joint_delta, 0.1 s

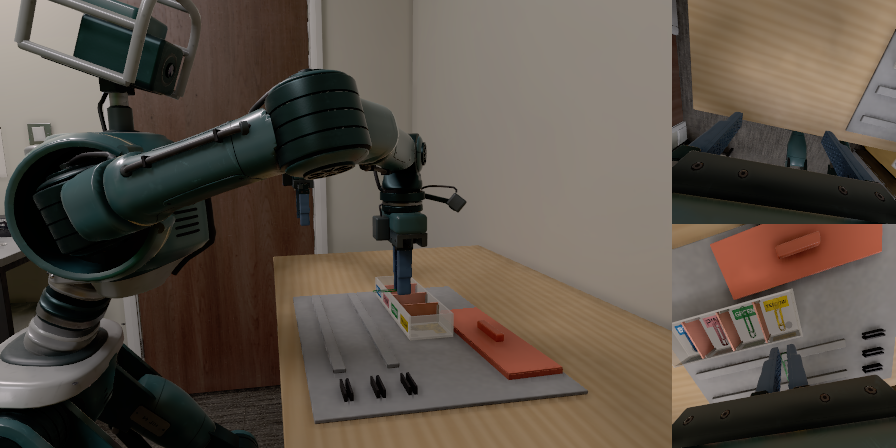R joints 110 32 -106 97 -74 83 -116, 468 -126 88, 0 -1 -100, -3 -100 1, 10. L joints 102 70 -79 125 -74 105 -123, 344 282 146, 0 0 -100, 0 -100 0, 110. Torso joints 266. Base. Camera 258 -800 305, 15 98 -16, 99 -16 -2

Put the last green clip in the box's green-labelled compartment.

R466404509368496500458498 L500500500500500500500500 B500500500
